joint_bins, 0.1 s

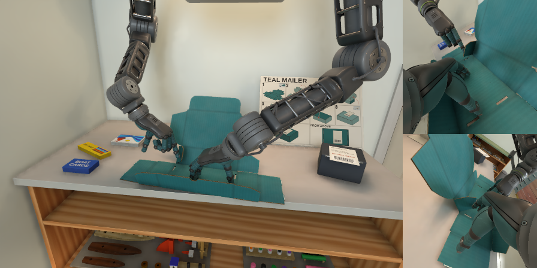R joints -52 16 -1 114 48 -65 -92, 80 -206 56, -12 -6 -99, 8 99 -7, 72, tips 15 -12 123, 16 106 124, 6 44 74, -10 41 66. L joints 1 21 -62 87 55 -57 -62, 145 -23 19, -23 4 -97, 26 97 -2, 92, tips 15 7 125, 21 -100 126, 4 -101 125, -12 -100 121. Torso joints 592. Base. Camera 738 14 387, -92 -12 -36, -14 99 2

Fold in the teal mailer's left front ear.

117 127 134 128 138 147 105 186 128 128 128 128 128 128 128 128 128 128 128 128 128 128 128 128 128 128 128 243 128 128 128 128 128 128 128 129 128 128 128 128 128 128 128 128
